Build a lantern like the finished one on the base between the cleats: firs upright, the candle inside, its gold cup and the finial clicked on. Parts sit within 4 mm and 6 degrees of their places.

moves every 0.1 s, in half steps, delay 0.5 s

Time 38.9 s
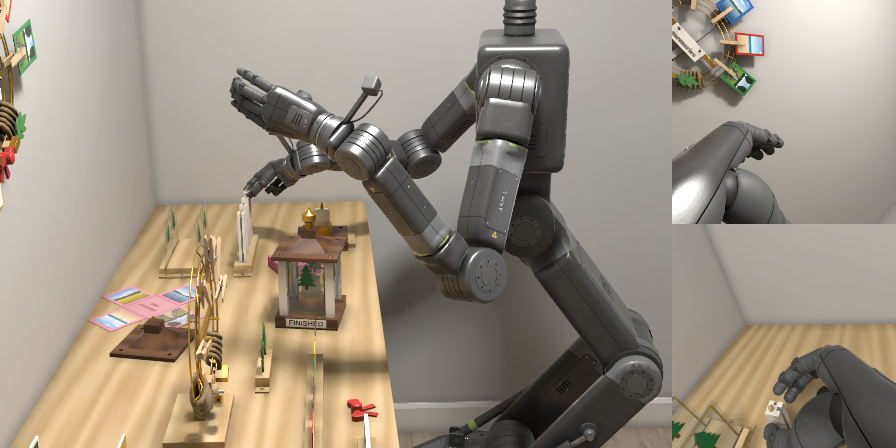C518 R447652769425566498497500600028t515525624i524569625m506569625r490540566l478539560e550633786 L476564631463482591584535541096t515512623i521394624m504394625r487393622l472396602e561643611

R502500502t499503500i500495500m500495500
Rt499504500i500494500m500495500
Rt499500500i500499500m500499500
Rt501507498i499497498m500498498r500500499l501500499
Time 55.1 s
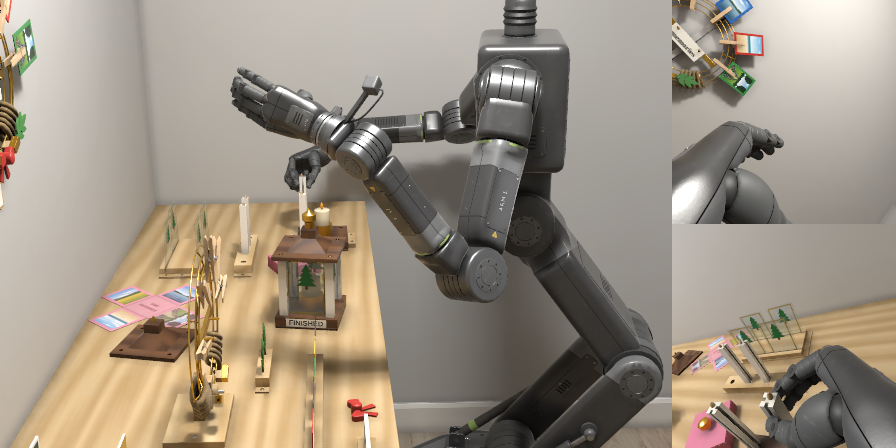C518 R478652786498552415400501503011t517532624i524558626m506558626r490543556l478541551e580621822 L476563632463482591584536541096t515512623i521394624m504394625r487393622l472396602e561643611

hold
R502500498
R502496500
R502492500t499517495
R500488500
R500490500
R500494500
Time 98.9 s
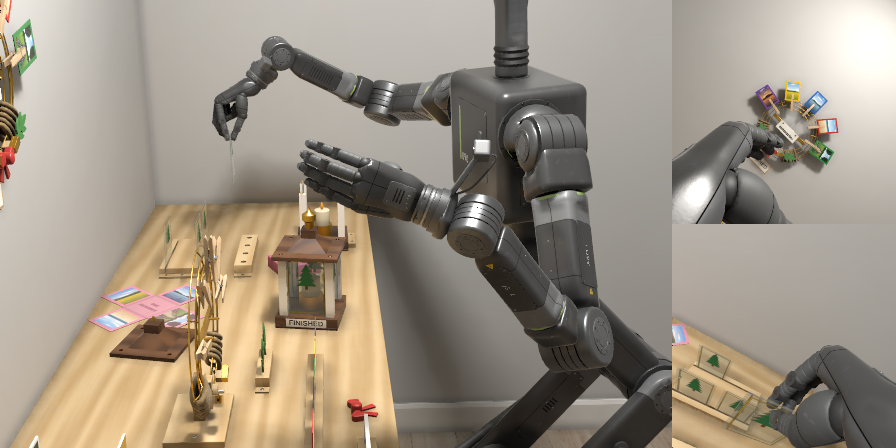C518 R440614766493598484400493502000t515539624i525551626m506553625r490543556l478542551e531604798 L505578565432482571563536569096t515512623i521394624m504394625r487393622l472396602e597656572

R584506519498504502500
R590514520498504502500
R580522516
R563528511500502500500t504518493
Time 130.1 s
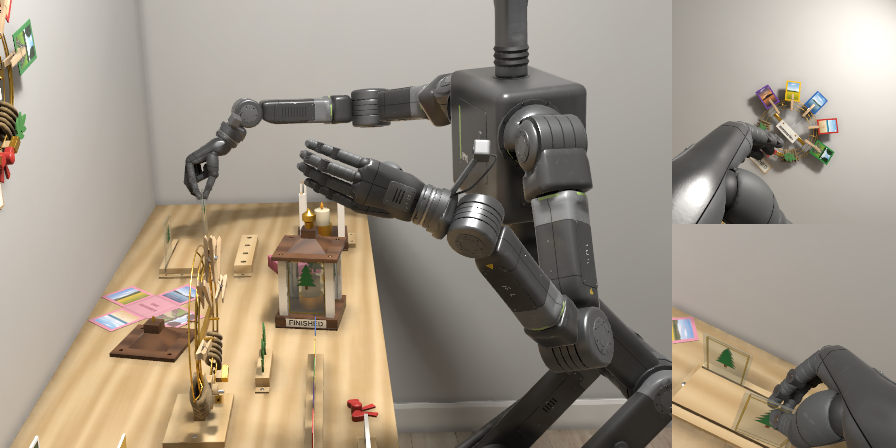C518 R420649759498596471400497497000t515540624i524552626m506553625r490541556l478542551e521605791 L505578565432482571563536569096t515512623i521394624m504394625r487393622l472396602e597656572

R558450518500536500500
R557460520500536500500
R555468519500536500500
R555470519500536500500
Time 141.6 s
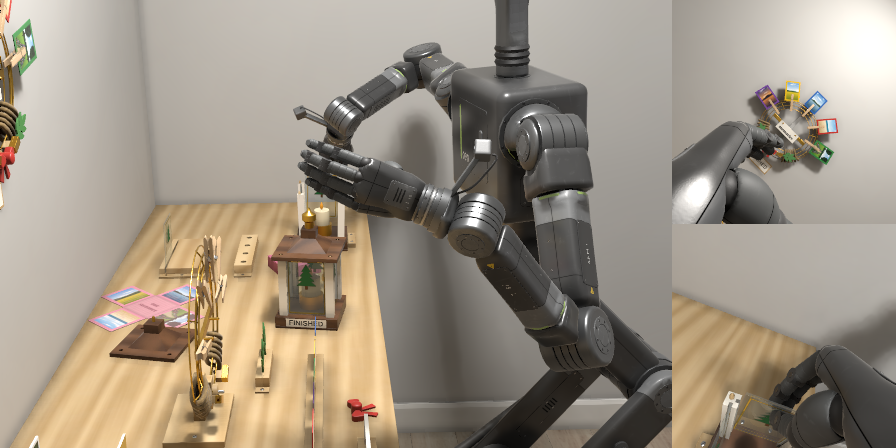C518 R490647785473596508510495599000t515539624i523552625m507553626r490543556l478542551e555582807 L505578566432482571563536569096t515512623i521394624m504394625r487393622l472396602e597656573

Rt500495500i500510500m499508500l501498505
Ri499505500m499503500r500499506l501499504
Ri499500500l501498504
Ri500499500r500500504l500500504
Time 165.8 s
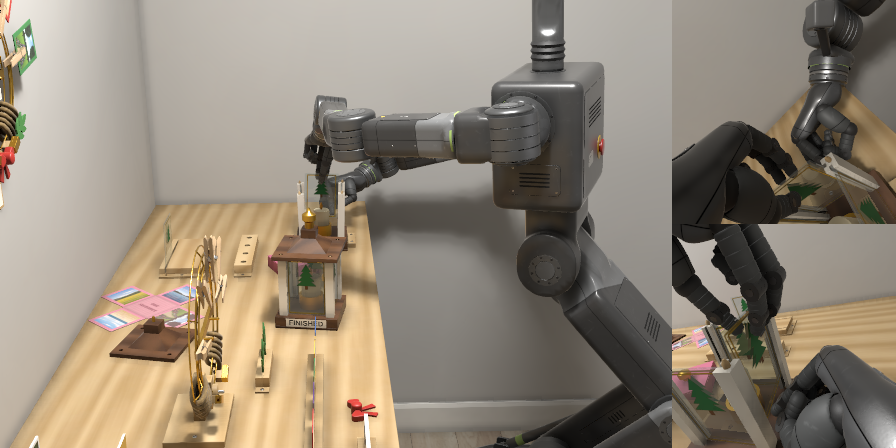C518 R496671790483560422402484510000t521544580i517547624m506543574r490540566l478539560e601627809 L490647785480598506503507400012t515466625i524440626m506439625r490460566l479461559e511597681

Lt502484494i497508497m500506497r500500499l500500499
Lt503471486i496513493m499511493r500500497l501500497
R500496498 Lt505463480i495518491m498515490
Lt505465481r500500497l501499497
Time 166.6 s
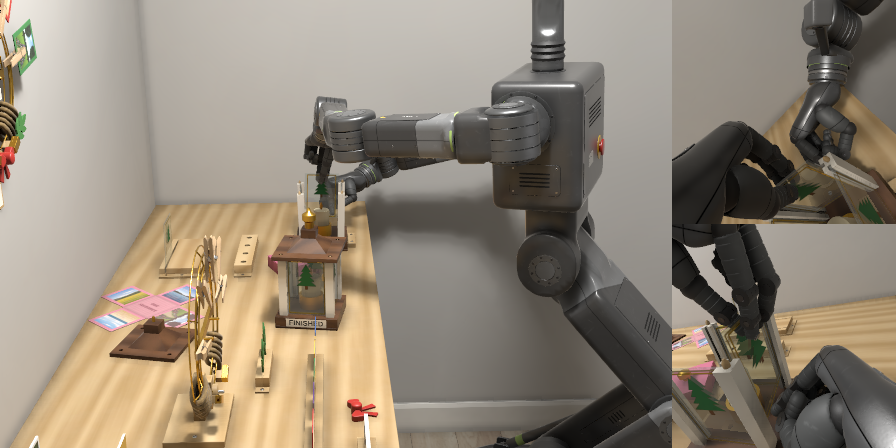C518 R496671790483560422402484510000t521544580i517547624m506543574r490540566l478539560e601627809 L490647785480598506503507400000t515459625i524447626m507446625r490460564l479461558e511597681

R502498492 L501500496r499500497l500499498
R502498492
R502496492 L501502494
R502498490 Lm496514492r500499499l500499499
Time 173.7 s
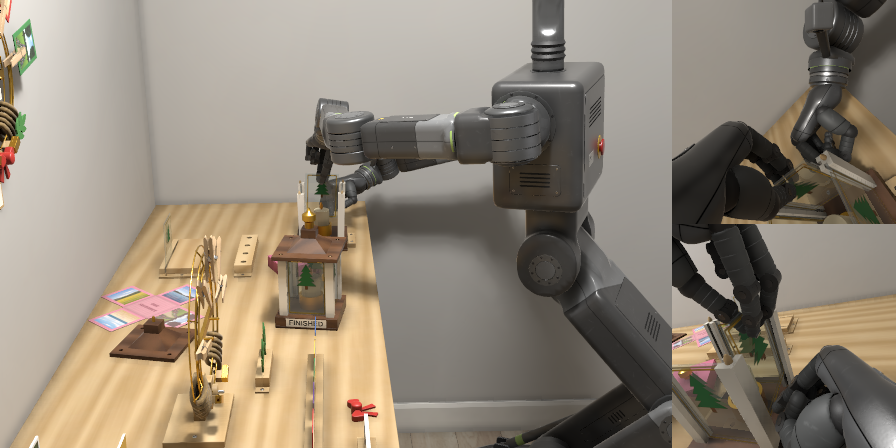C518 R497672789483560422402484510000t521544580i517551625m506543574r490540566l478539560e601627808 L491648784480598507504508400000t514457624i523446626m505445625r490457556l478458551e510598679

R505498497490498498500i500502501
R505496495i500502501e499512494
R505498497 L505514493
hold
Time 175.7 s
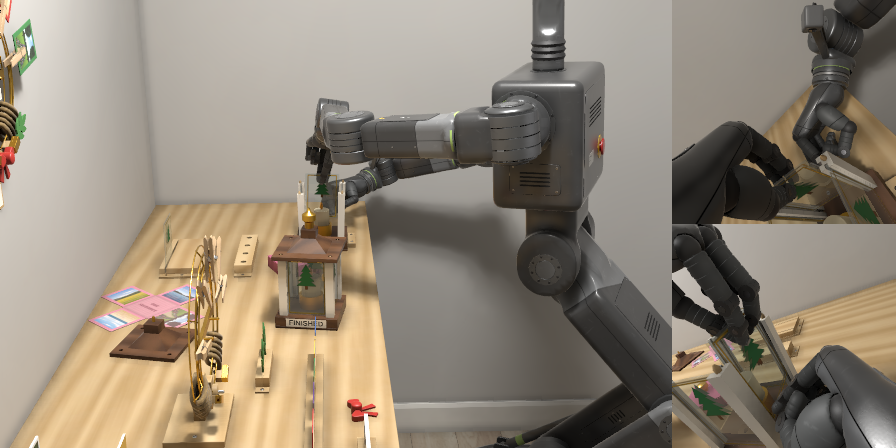C518 R498671789485544412401488511000t521544580i517549625m506543574r490540566l478539560e598632804 L491648785480598507504508400000t513458624i523446625m505446624r490457556l478458551e510598679

R503506445
R504508442
R502508441i501495498
hold
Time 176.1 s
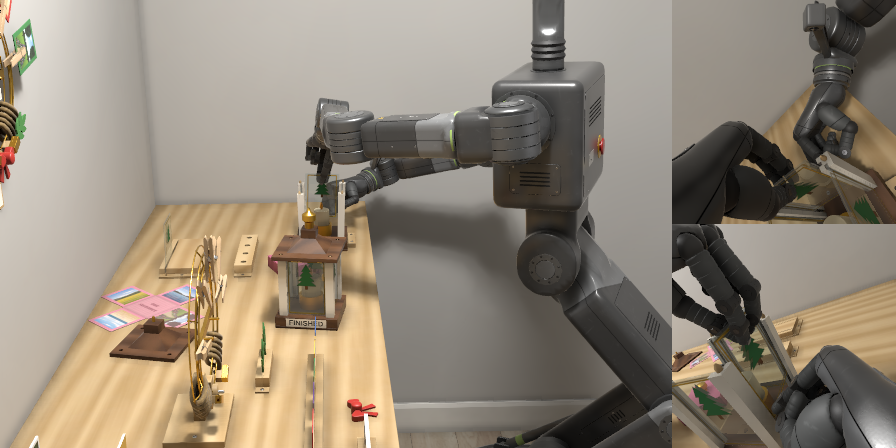C518 R498671789484545412401488512000t521544580i517549625m506543574r490540566l478539560e599633804 L491648785480598507504507400000t513458624i523447625m505446624r490457556l478458551e510598679

Ri501494498
hold
Ri501494498
R502508439
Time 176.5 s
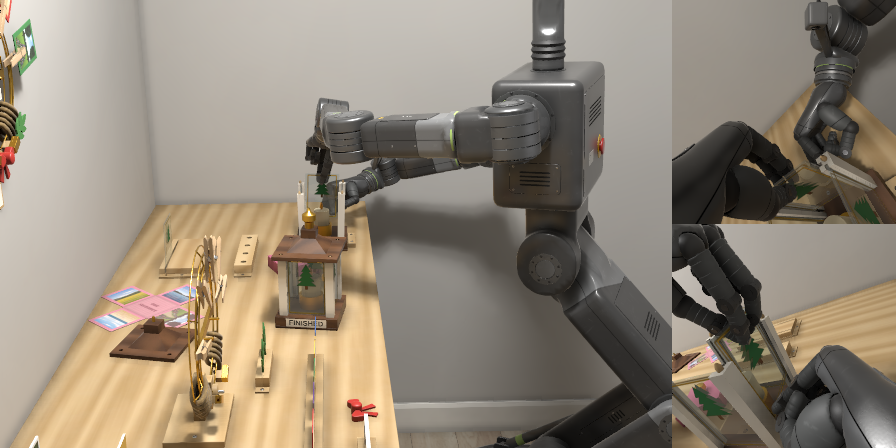C518 R498671789483545412402488513000t521544580i517550625m506543574r490540566l478539560e600633804 L491648785480598506504507400000t513458624i522447625m505446624r490457556l478458551e510598679

R502508437i501495498 L504518493
R503510435i501496499
R503510433 Lt506466482i497518492m500515492
R504510431 L504518491
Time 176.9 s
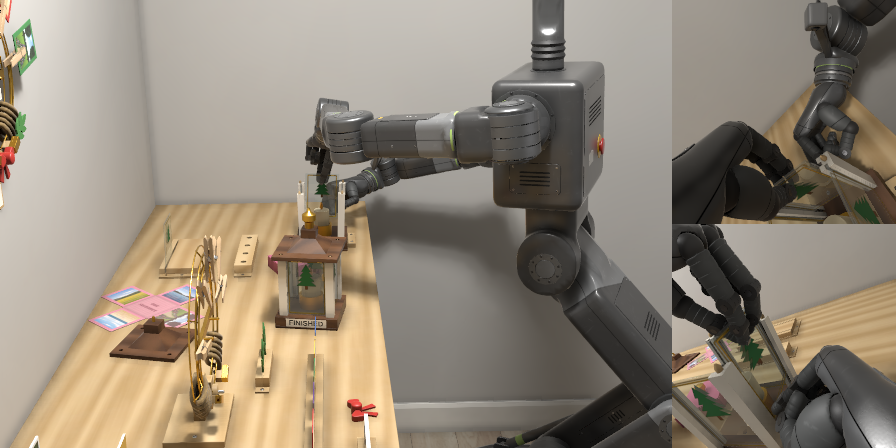C518 R497671789483545412402488513000t521544580i517548625m506543574r490540566l478539560e600633804 L491648785480598507504507400000t513458624i523447625m505446624r490457556l478458551e510598679

R504512429i500497499
R504512427
R505514425i500497499
R501496494500500500500 L501496494500500500500
hold
L499500494
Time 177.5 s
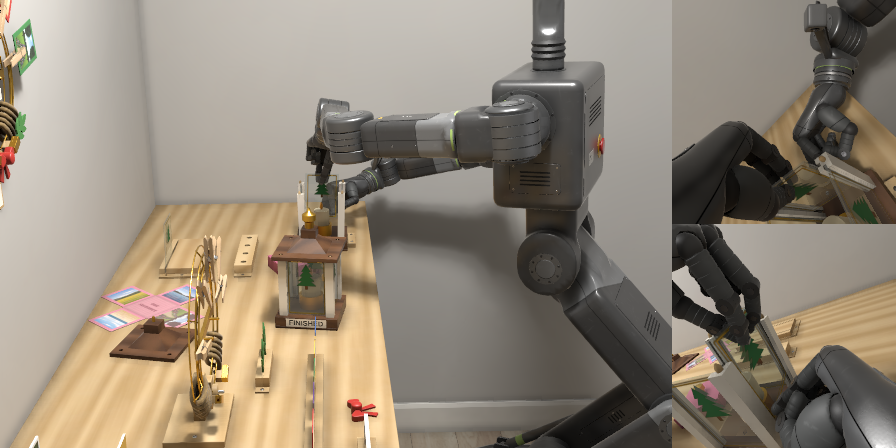C518 R497671789482545412402488514000t521544580i517548624m506543574r490540566l478539560e600633804 L491648785480598507503507400000t511458624i521447625m502446624r490457556l478458551e509598678

hold
hold
Ri500501500
hold
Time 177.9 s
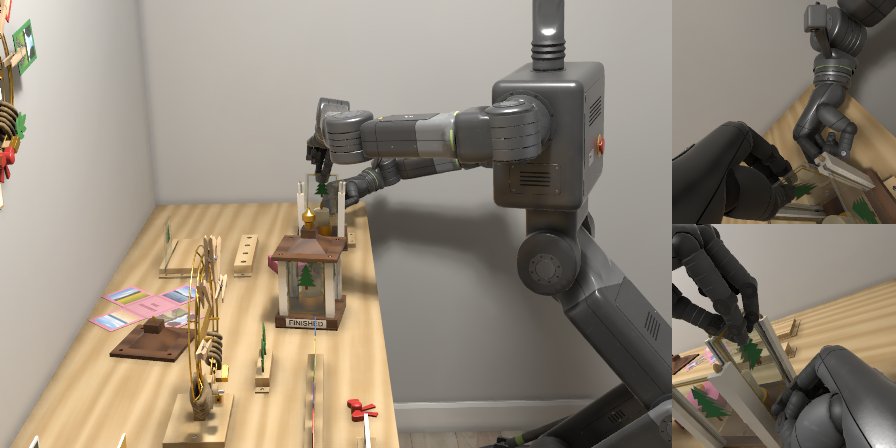C518 R497670789481545412402488515000t521544580i518545624m506543574r490540566l478539560e600633804 L491648784480598507503508400000t512458624i521446626m501446625r490457556l478458551e509598678

hold
R501498496i500502501 L501500496
R500498502 L500502498t510455469i496527485m503522486
R499498506 L500502500t513448458i495532480m503527481
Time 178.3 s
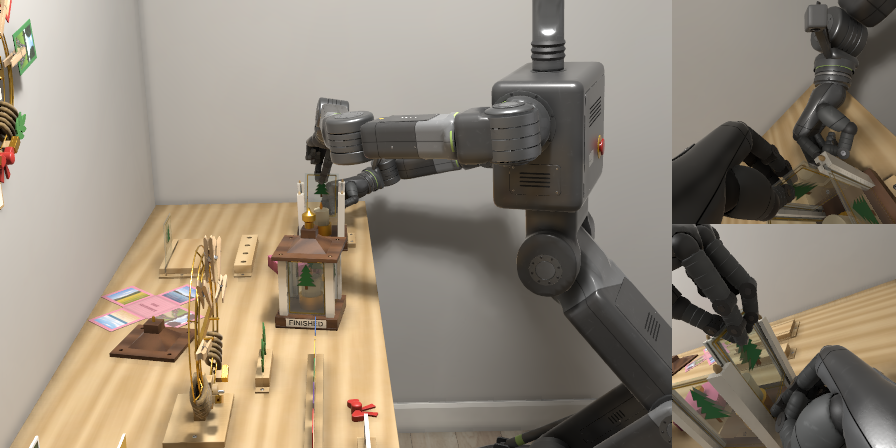C518 R497671789481545412402488515000t521544580i518546624m506543574r490540566l478539560e600633804 L491648784480598507503508400000t512458624i521446626m501446625r490457556l478458551e510598679

R498494508 L502502500t513448457
R501486506498496500500 Lm499527480
R501478504492494498500 L504504501
R500470502488490498500
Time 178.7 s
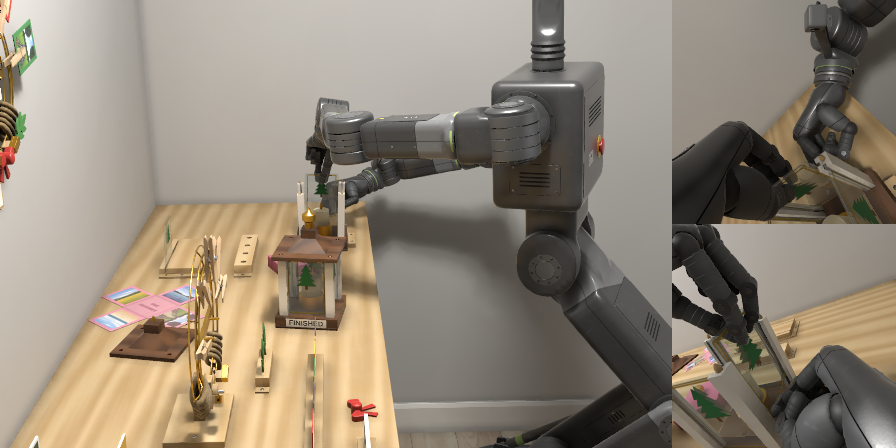C518 R497671789482545412402488514000t521544580i518546624m506543574r490540566l478539560e600633804 L491648784480598507503507400000t512457624i521446626m502446625r490457556l478458551e510598679

R500462500486488497500
R500460498488488498500
R503462495490490498500
R504470493494494499500
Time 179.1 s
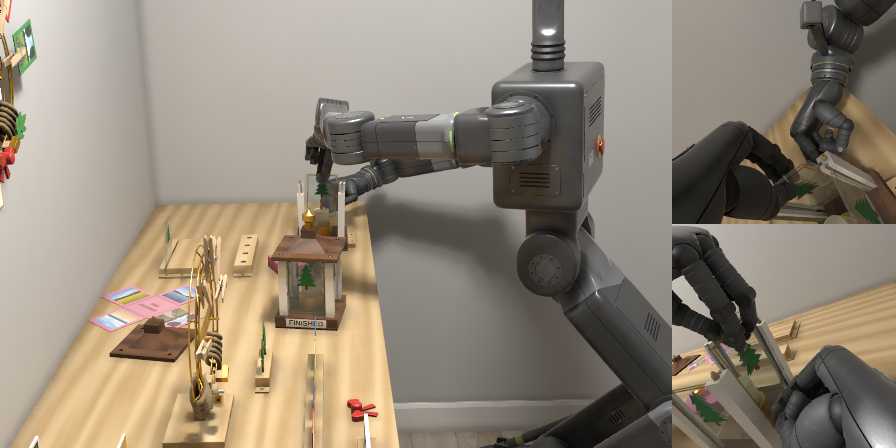C518 R497669791484543411401488512000t521544580i518548625m506543574r490540566l478539560e598633804 L491648785480598507504508400000t514457624i523447626m506446624r490457556l478458551e511598680

R506478491
R505488493
hold
hold
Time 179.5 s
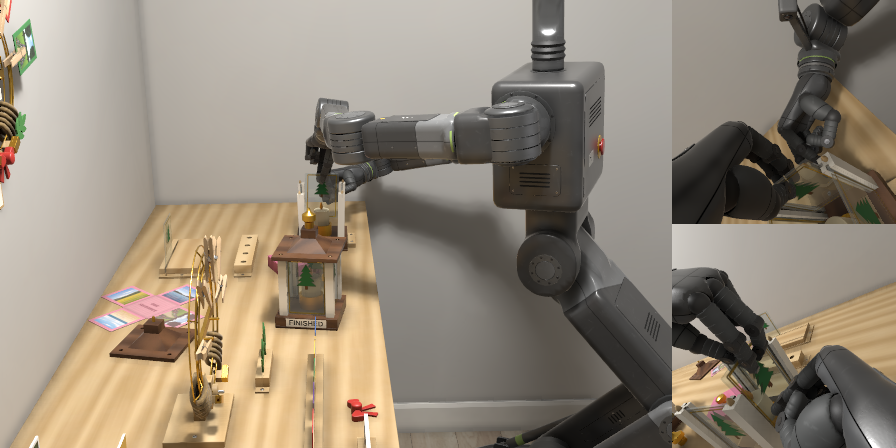C518 R497661791492535407401491505000t521544580i518548625m506543574r490540566l478539560e593630803 L491648785480598507504508400000t514457623i524447626m506446624r490457556l478458551e511598680

hold
hold
R500498498
hold
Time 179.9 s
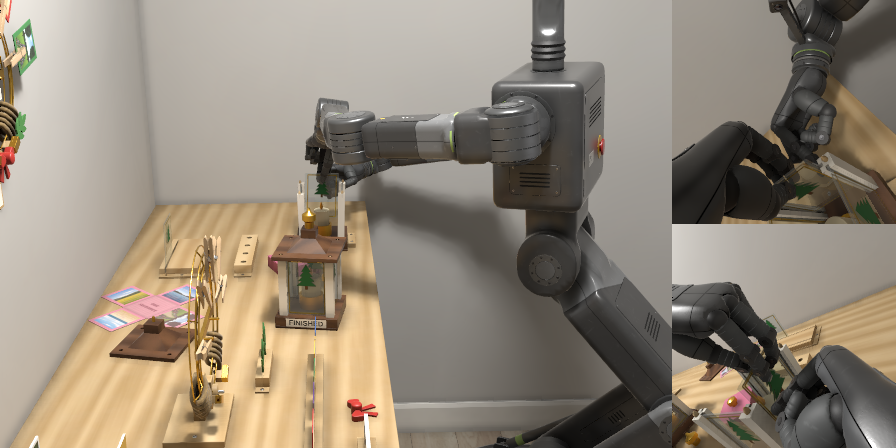C518 R498658790494533406400491504000t521544580i518548625m506543574r490540566l478539560e594629804 L491648785480598507504508400000t514457623i524447626m506446624r490457556l478458551e511598680

R502498498
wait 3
R501498494
R502498492
R504498491 L505504497
R505498487 L503504496
R505498487
R507498487i500499500 L501504496
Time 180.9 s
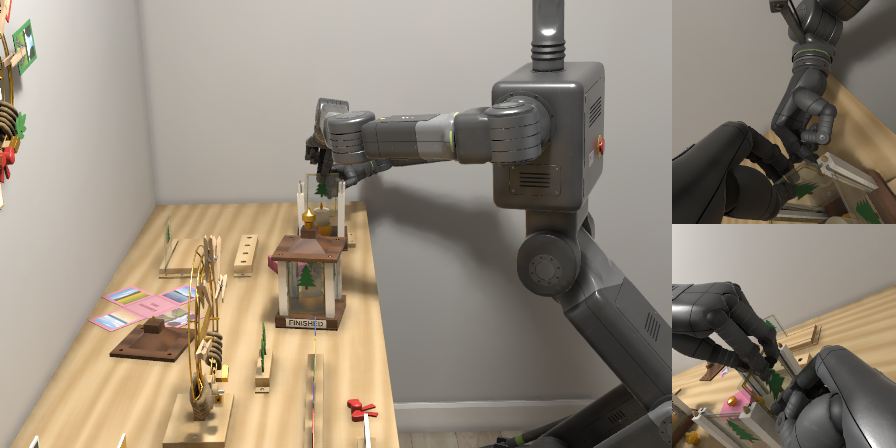C518 R498658790493533406400491504000t521544580i518548625m506543574r490540566l478539560e594629804 L491648785480598507504508400000t514457623i524447626m506446624r490457556l478458551e511598680

R509498487e505498503
R509498487i500497499e505498503 L498504498
R509500487e505500503 L496504497t512448457i492531481m498528480
R509500487 L495504497
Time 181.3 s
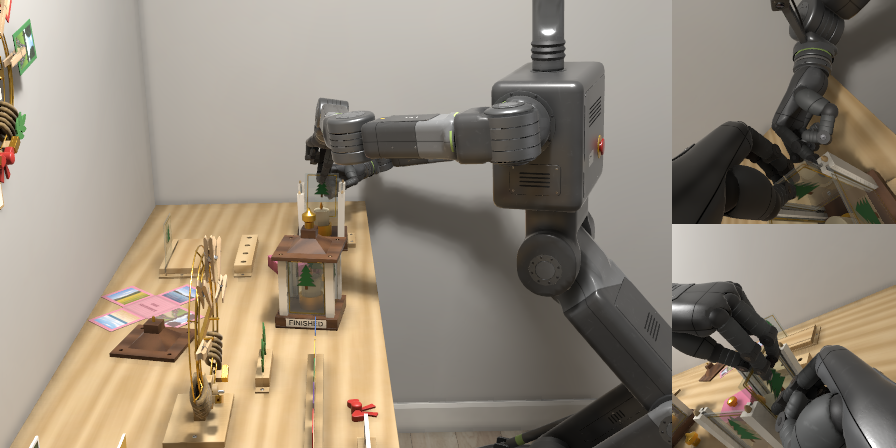C518 R498658789493534406400491505000t521544580i517549625m506543574r490540566l478539560e595629805 L491648785480598507504508400000t514457624i523447626m506446624r490457556l478458551e511598680

R509500487i501494498
R509500487i501493498 L493504496
R511500488
R511500488 L491504496
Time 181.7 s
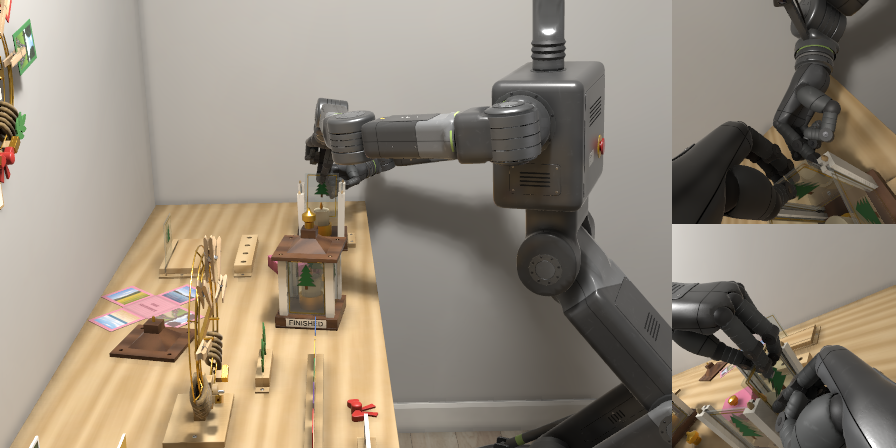C518 R500657790492534406400491505000t521544580i517552626m506543574r490540566l478539560e597629806 L491648785480598507504508400000t514457624i524447626m506446624r490457556l478458551e511598680

hold
Ri502487496
Ri502486495
Ri502485495
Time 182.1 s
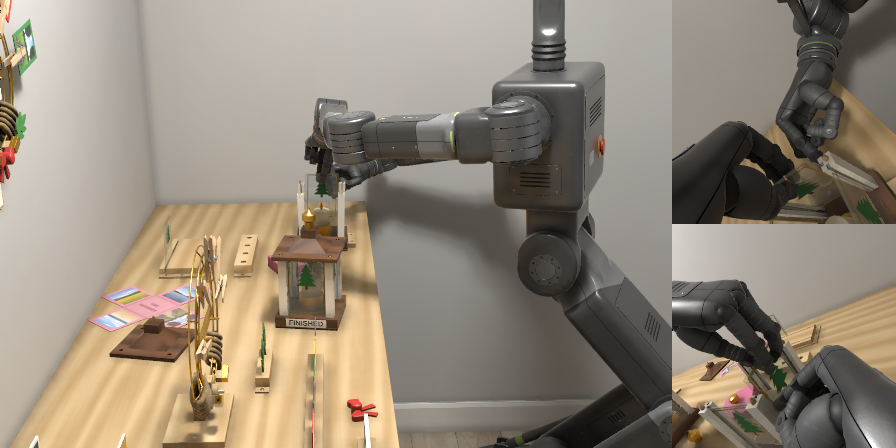C518 R501657790492534406401491505000t521544580i516554626m506543574r490540566l478539560e599629806 L491648785480598507503508400000t515457624i524447626m506446624r490457556l478458551e511598680

Ri503484494
R509500485i503483494 L489504496
R511500486i503482494
R513500486i503481493
R513500486i504480493 L487504495
R515502487i503482494 L485504495
R517502485i503481493 Lt511447456i492530481m498526481
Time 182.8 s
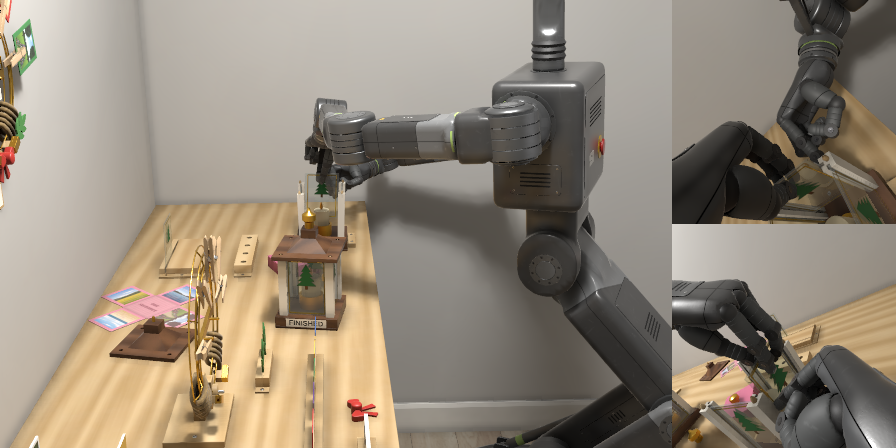C518 R501657790492534406401491505000t521544580i516555626m506543574r490540566l478539560e599629807 L491648785481598507503508400000t515457624i524447626m506446624r490457556l478458551e511598680

R519502486 L483504493
R517502485i505474490 L481504494
R517504485i506470488 L481504494
R517504485i506467487
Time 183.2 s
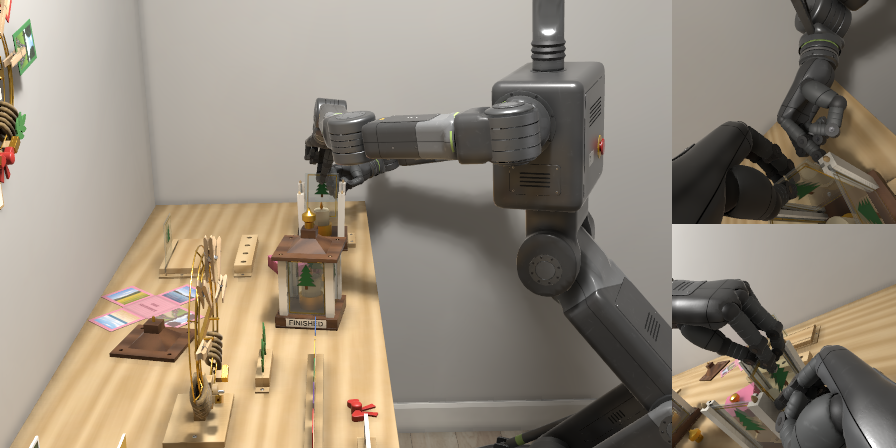C518 R502657790492534406401491506000t521544580i516555626m506543574r490540566l478539560e600629807 L491648785481598507503508400000t515457624i524447626m506446624r490457556l478458551e511598680

R515504485498494500500i506466486
R512502482i506469486 L481504494
Ri506467486
Ri507466485
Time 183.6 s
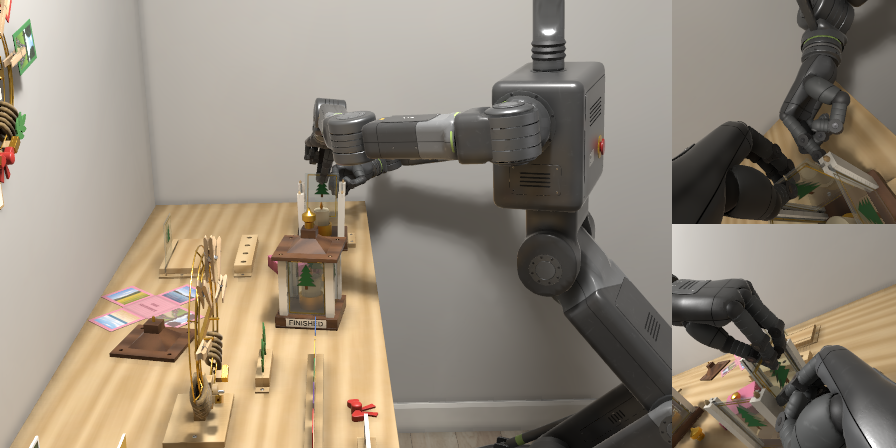C518 R503657790491534406401491506000t521544580i515561628m506543574r490540566l478539560e602629808 L491648785481598507503507400000t515457624i524447626m506446624r490457556l478458551e511598681

Ri507465484
Ri506469486
R514502482i506469486 L477504493
R516502481
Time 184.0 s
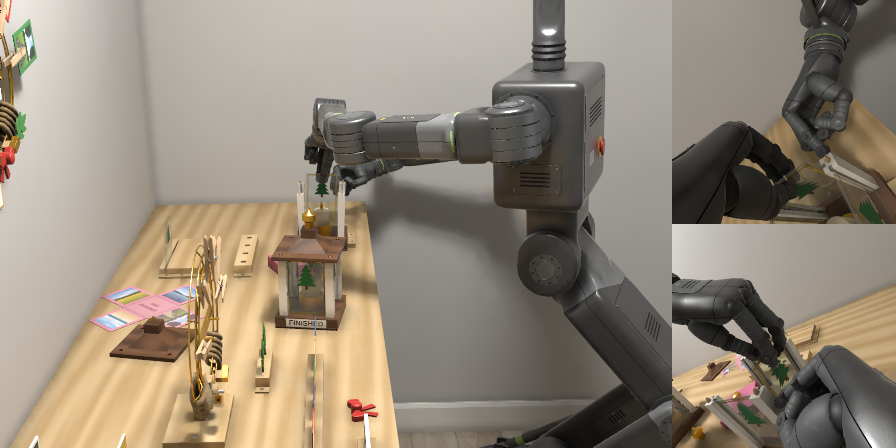C518 R504657790491533406401491506000t521544580i516557627m506543574r490540566l478539560e603630808 L490648785481598507503507400000t515457624i524447625m506446624r490457556l478458551e511598681

Ri506468485 L475504493
R516504481
L475504493
R516504481 L473504493
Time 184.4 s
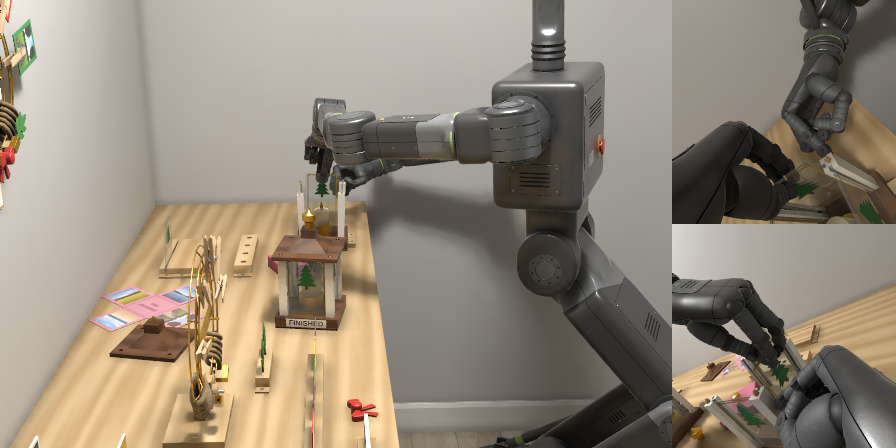C518 R504657790491533406401491506000t521544580i516555626m506543574r490540566l478539560e603630808 L490648785481598507502507400000t515457624i524447625m506446624r490457556l478458551e511598681

R516504481
L473506493
R516504481
Ri507466484
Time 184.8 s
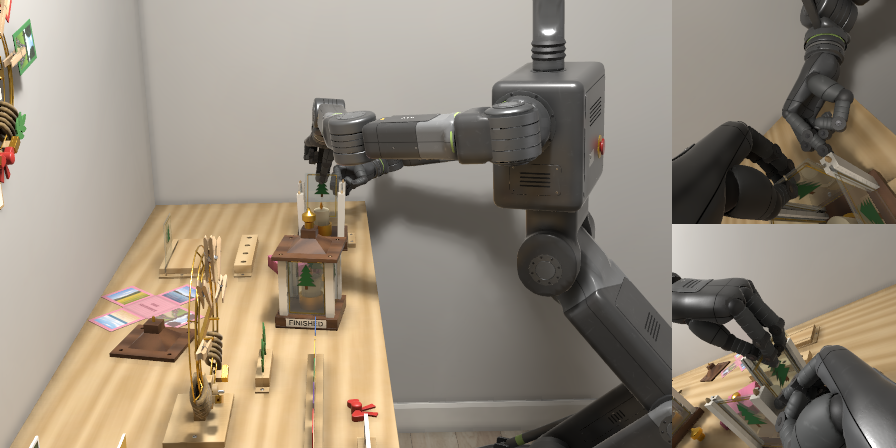C518 R504657790491533406401490507000t521544580i516556627m506543574r490540566l478539560e603630808 L490648785482598507502507400000t516458624i524447625m506446624r490457556l478458551e511599681

hold
hold
Ri507464483 L473504493
R516506481
R518506479 L471504492
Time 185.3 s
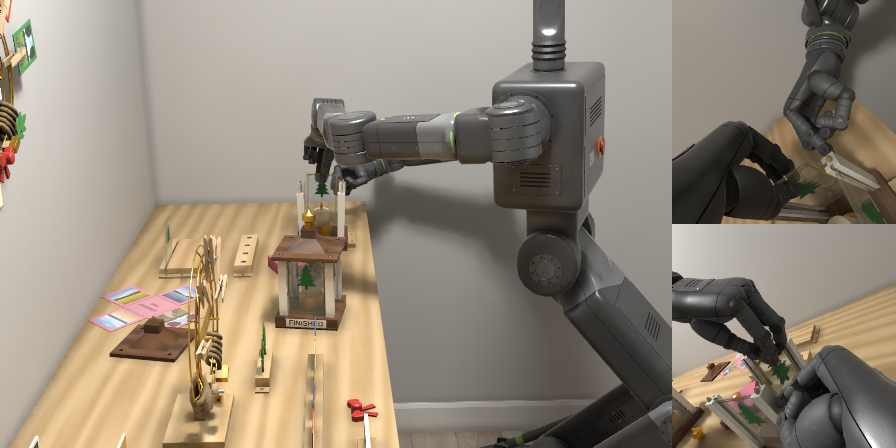C518 R504657790490533406401490507000t521544580i516558627m506543574r490540566l478539560e604630808 L490648785482598507502507400000t517458624i524447625m506446624r490457556l478458551e511599681

L469504492
R518506479
R520506480 L469504492
L469504492
R518506479 L467504491
R518506479
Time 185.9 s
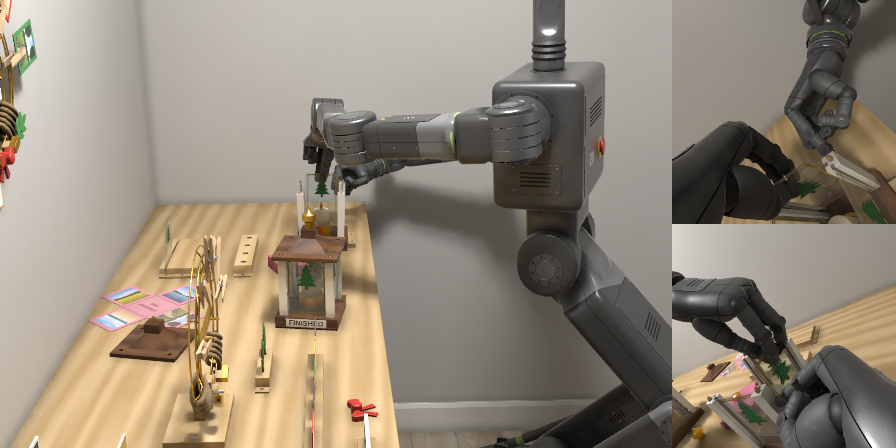C518 R505657790490533406401490507000t521544580i515559627m506543574r490540566l478539560e604630808 L490648785482598507502507400000t517458624i524447625m506446624r490457556l478458551e511599681

hold
hold
hold
R516508479
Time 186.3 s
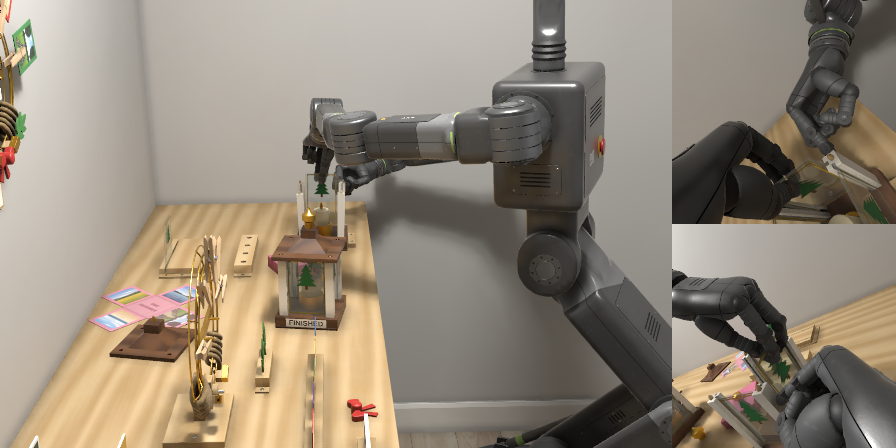C518 R505657790490533406401490507000t521544580i515561628m506543574r490540566l478539560e605630808 L489648785482598507501507400000t519457624i524447626m506446624r490457556l478458551e511599681

R516510479 L469502492
R516512479 L469500492
R518514479 L469498492
L469496492
R518516479
R518518479 L469494492
L467492491
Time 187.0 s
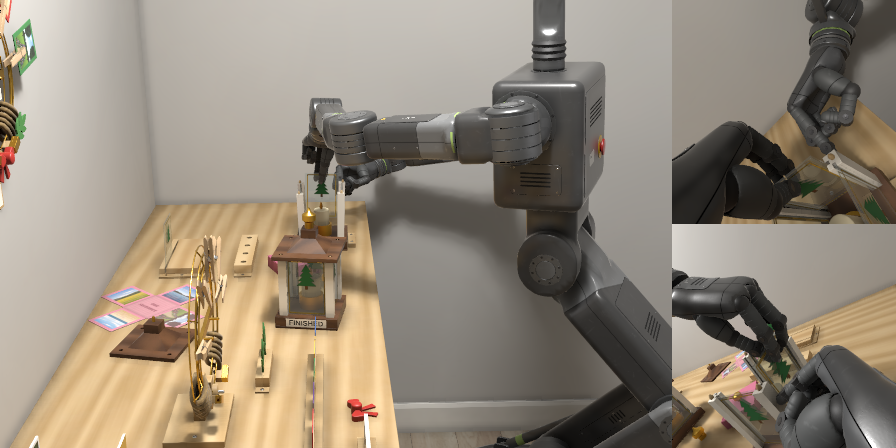C518 R506657790490533406401490507000t521544580i515562628m506543574r490540566l478539560e605630808 L489648785482598507501507400000t520457624i524447626m506446624r490457556l478458551e511599681

R519520477
R519522477 L469490492
L469490492
hold
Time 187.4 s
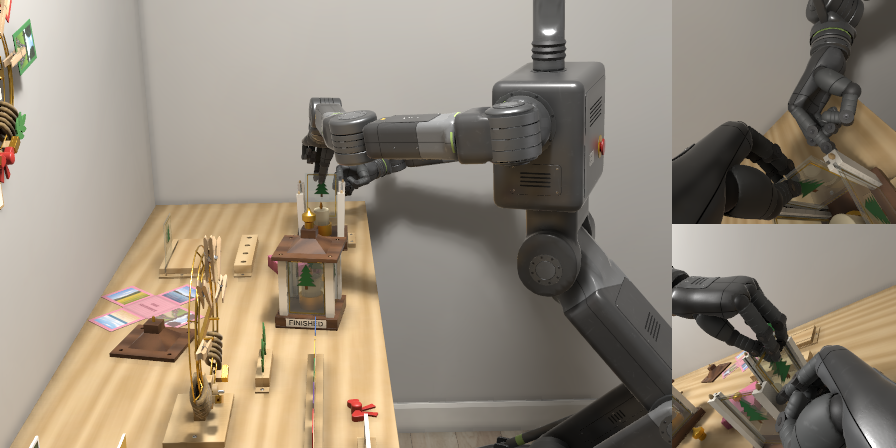C518 R506657790490532406401489507000t521544580i515562628m506543574r490540566l478539560e605630808 L489647785482598506501507400000t520458624i524447626m506446624r490457556l478458551e512599681

Ri507460483
hold
hold
R514516482i508460483 L475492493
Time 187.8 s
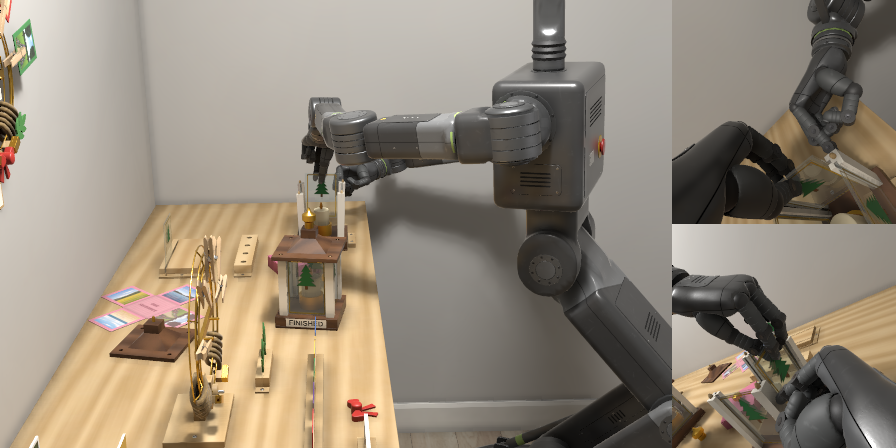C518 R506658790489532406401489507000t521544580i516563628m506543574r490540566l478539560e605631808 L489647785482598506501507400000t521458624i524447626m506446624r490457556l478458551e512599681

R507514483 L479494494
R505512485 L481494494
R505510487 L485496495
R504508489 L489496496
R504506491 L491498496
R502502492i508467483 L493498496
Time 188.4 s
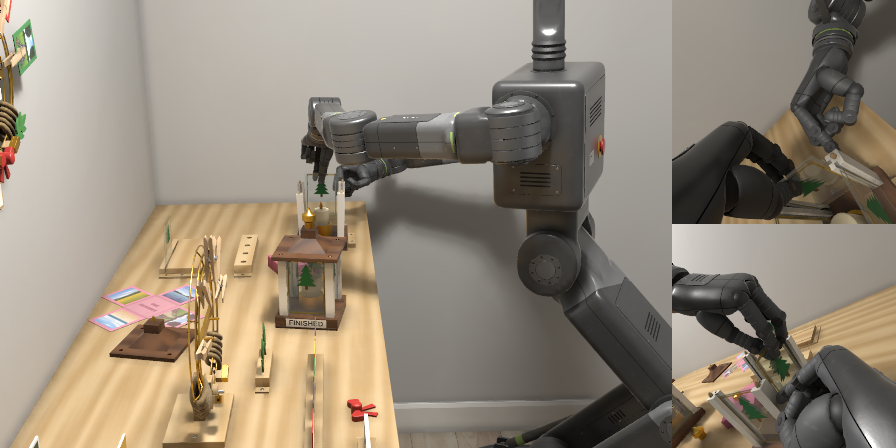C518 R506658790490532406401489507000t521544580i515562628m506543574r490540566l478539560e605631807 L489647785482598506501507400000t521458624i524447626m506446624r490457556l478458551e511598681

R501500494i508468483 L495500495
R499496496i508469483 L498500498
R500494500 L500502498
R503492507
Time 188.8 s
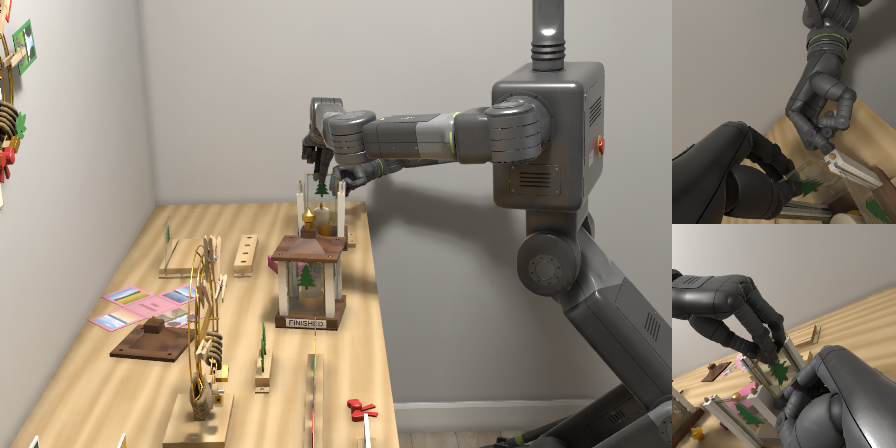C518 R503658790491532406401490506000t521544580i516554626m506543574r490540566l478539560e602630807 L489647785481598506502507400000t521458624i524447626m506446624r490457556l478458551e511598681

R508492512
R507492518i505483489
R501492516i499504503 L502502498
R498496508i498509505
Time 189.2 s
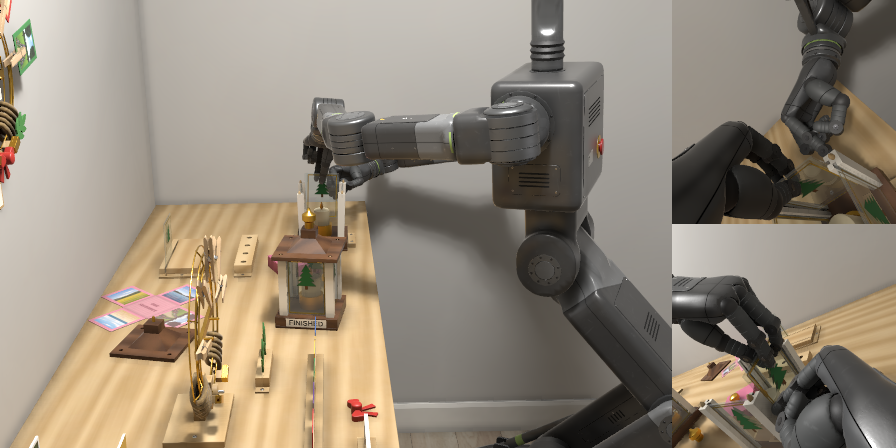C518 R501658790492533406401491505000t521544580i517547624m506543574r490540566l478539560e599630806 L489648785481598507502507400000t520457624i524447626m506446624r490457556l478458551e511598681

Ri498508504
Ri499504502
hold
Ri500502501 Lt504456471i494524487m499521487
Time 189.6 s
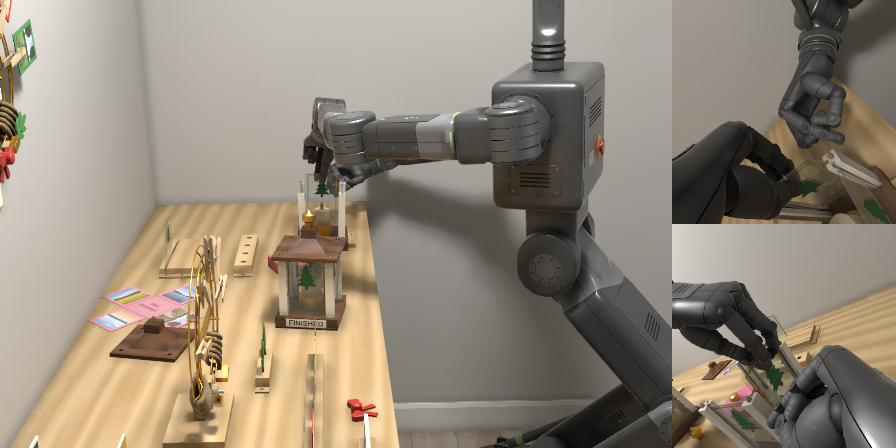C518 R502657793493533406400491504000t521542581i520531617m506543574r490540566l478539560e597629806 L489648785480598506503507400000t520457624i524447626m506446624r490457556l478458551e511599681

Ri499504501 Lt501483493i498509496m500508496
Lt500501500i500499500m500499500
Lt500501500i500499500
Ri500502501 Lt500501500i500498500m500499500
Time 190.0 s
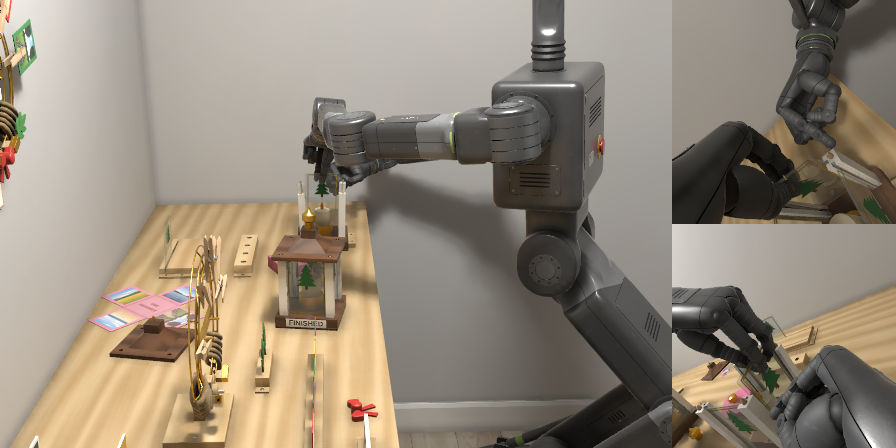C518 R502657794494533406400491504000t521543581i518543623m506543574r490540566l478539560e596628806 L489648785480598507503507400000t520457624i524447626m506446624r490457556l478458551e511599681

Ri500502501 Lt500501500i500498500m500498500
Lt499506499i500495500m500494500r500501501l500501501
Lt497513499i500490500m500488500r500502504
Lt496513500l501502505
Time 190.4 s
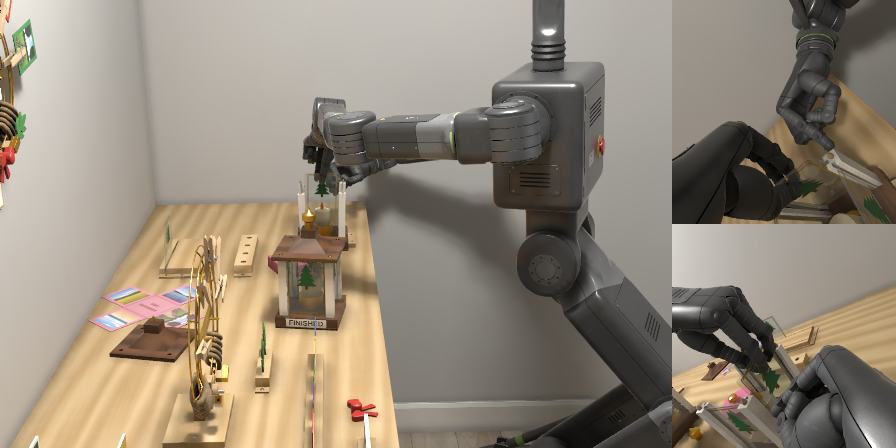C518 R502657794494533406400491504000t521544580i518545624m506543574r490540566l478539560e596628806 L489648785480598506503507400000t520459624i524445626m506445625r490457556l478458551e511599681

Lt497507500m500495500r500501507l501501503
Ll501501506
Lr500500504
Lr500500502l500501504
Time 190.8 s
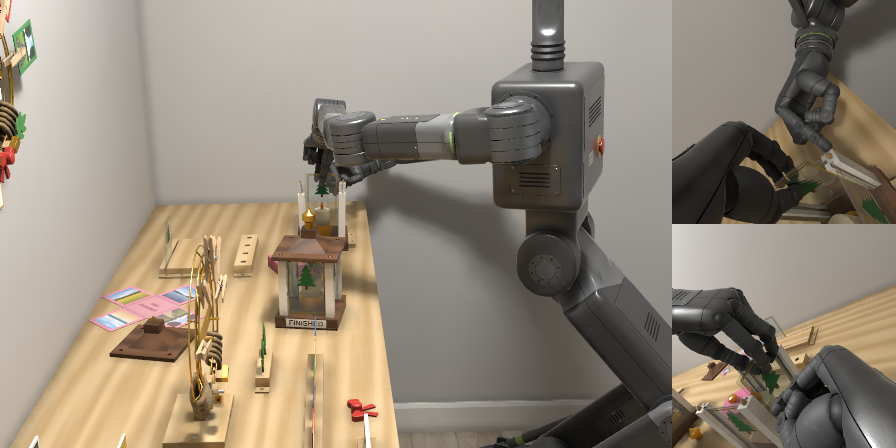C518 R502657794494533406400491504000t521544580i518547624m506543574r490540566l478539560e596628806 L489648785480598506503507400008t519463624i524441626m506440625r490458557l478459551e511599681

Lr500500502
Lm500501501
hold
hold
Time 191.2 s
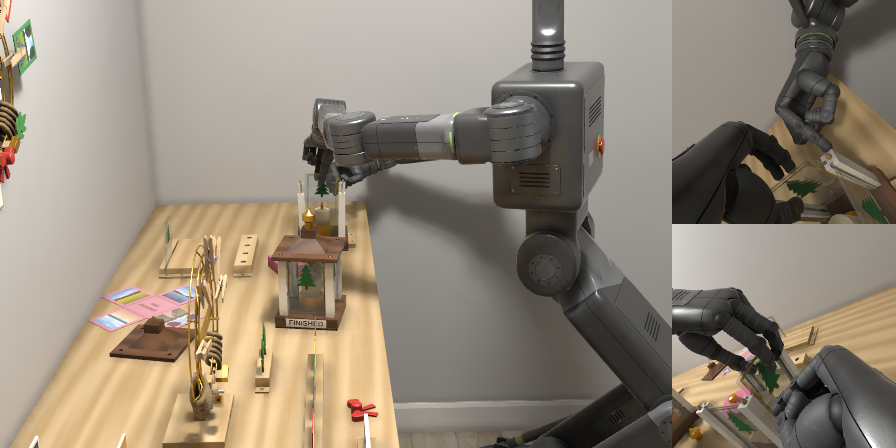C518 R502657794494533406400491504000t521544580i518547624m506543574r490540566l478539560e596628806 L490648785480598506503507400025t516473624i524434626m506433625r490460563l479460556e511599681

hold
hold
hold
L502496498
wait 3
L501484496
L503470496
L507456493502498500500e493472495
L513450488502496498500
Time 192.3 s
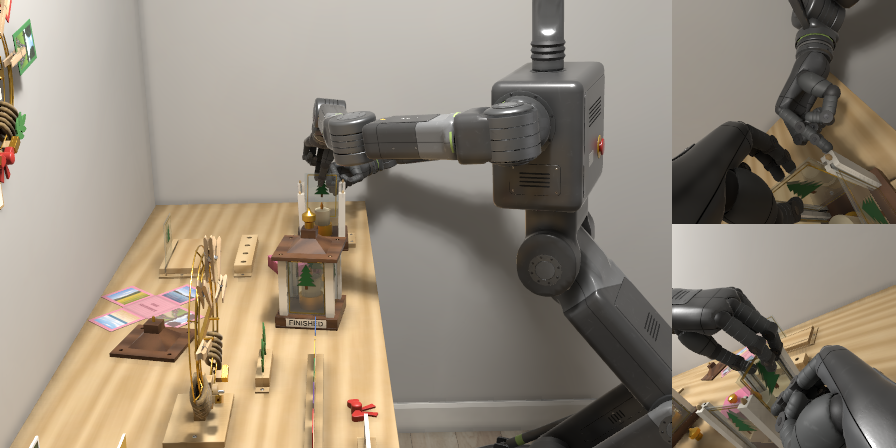C518 R502657794494533406400491504000t521544580i518547624m506543574r490540566l478539560e596628806 L490648786480598506503507400024t516473624i524434626m506434626r490459566l478461560e511599681

L511464486503484496500
L508482489504470493500i500499500m500499500
L508490491506464491500
R502496498 L508492491505464493500t499501501
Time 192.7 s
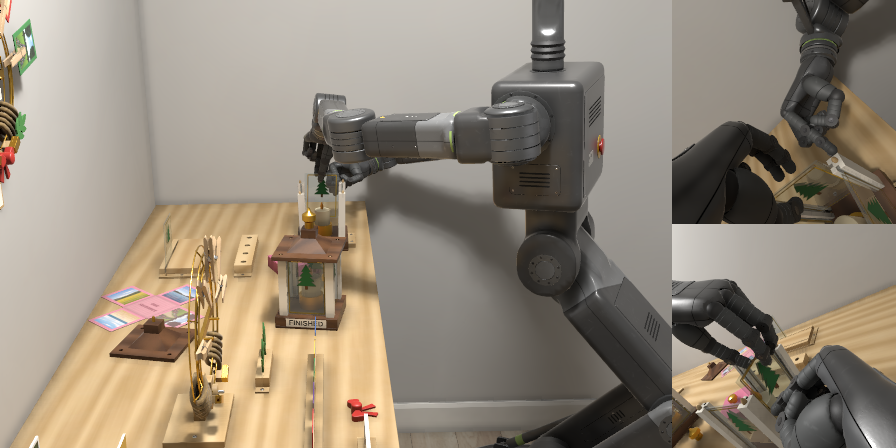C518 R502657794494533406400491504000t521544580i518547624m506543574r490540566l478539560e596628806 L490644785480598507504507400024t516473624i524434626m506434626r490459566l478461560e511597681

R506488501 L510494490505464493500
R509480504 L511494488506464491500
R513472505500502500500e521486516 L511494488506464491500
R516466501498506500500e535488519 L511496488506462491500m500499500
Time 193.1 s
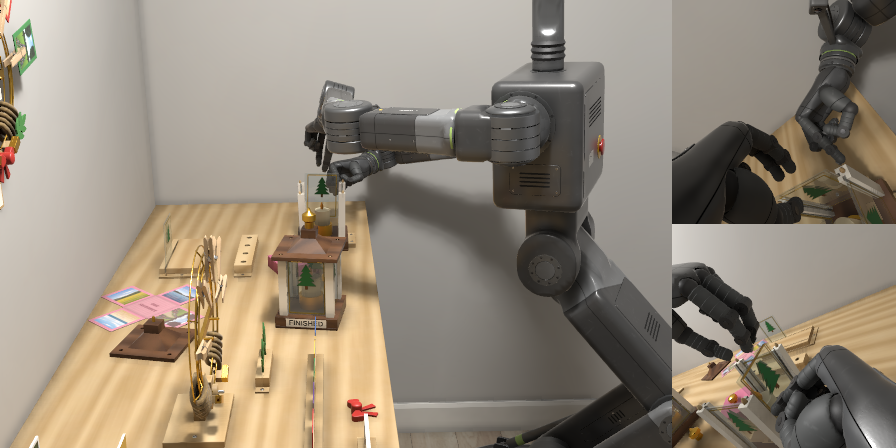C518 R502657794494533406400491504000t521544580i518547624m506543574r490540566l478539560e596628806 L492638784482598506516509402024t516473624i524434626m506434626r490459566l478461560e509592678

R513472496494516499500e551504512 L515498487505462493500
R510482492490524498500e558520504 L515498487505464493500i500499500
R509488487486528497500e562526498 L513498486506464491500
R507488485486530497500e560524496 L513498486506464491500t500501500
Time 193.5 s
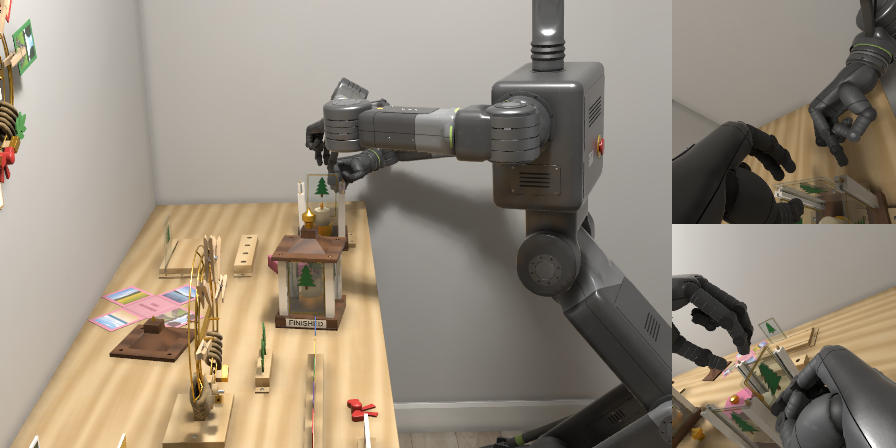C518 R503654795493533406400491504000t521544580i518547624m506543574r490540566l478539560e598628807 L494637782487599506545512412026t515474625i524433626m506433626r490459566l478461560e508591677

R505488485486530497500e556516497 L513496486506464491500
R504488482488530498500e549508500 L513498486505464493500m500499500
R504490482491524496500e539508498 L513498486505464493500
R503492486492518498500 L513498486505464493500i500499500
